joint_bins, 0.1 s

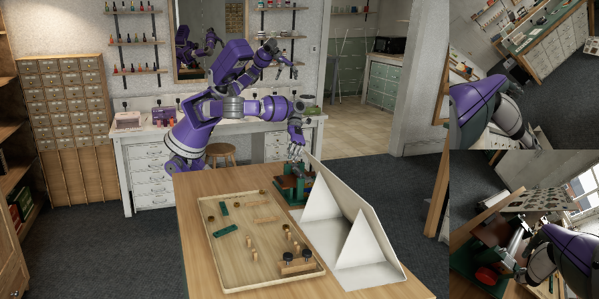R joints 143 48 -115 91 70 -105 92, 540 -364 994, -28 -16 -95, 48 -88 1, 17, tips 15 25 125, 15 69 125, 7 43 74, -10 40 66. L joints 147 78 -64 112 85 -114 47, 402 381 1205, 0 0 -100, -94 -34 0, 96, tips 15 12 123, 21 -106 124, 4 -106 125, -13 -107 122. Torso joints 374. Base. Camera 679 -1718 1580, -29 88 -37, 95 30 -2

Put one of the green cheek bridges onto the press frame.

128 128 128 128 128 128 128 92 128 120 128 128 137 128 128 128 128 128 128 128 128 128 128 128 128 128 128 255 128 128 128 128 128 128 128 128 128 128 128 128 128 128 128 128
